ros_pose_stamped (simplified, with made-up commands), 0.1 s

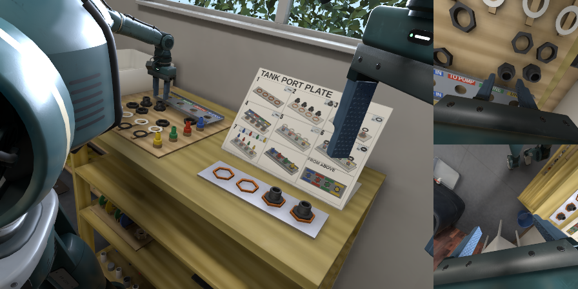R 383 -290 1225, 0 0 -100, 0 100 0, 110. L 268 717 932, 0 1 -100, -67 74 1, 45. Base. Camera 198 -449 1341, 24 85 -46, 97 -20 13
right_pose: {position: {x: 0.3830, y: -0.2905, z: 1.2253}, orientation: {x: 0.000, y: 1.000, z: 0.000, w: 0.000}}
right_gripper: {position: 0.1100}
left_pose: {position: {x: 0.2682, y: 0.7171, z: 0.9323}, orientation: {x: -0.359, y: 0.933, z: 0.003, w: 0.001}}
left_gripper: {position: 0.0447}
base: {forward: 0.0000, left: 0.0000, turn_left: 0.000}

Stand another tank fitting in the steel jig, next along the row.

right_pose: {position: {x: 0.3831, y: -0.2905, z: 1.2256}, orientation: {x: 0.000, y: 1.000, z: 0.000, w: 0.000}}
left_pose: {position: {x: 0.2669, y: 0.7204, z: 0.9293}, orientation: {x: -0.359, y: 0.933, z: 0.006, w: 0.001}}
base: {forward: -0.0001, left: 0.0000, turn_left: 0.000}
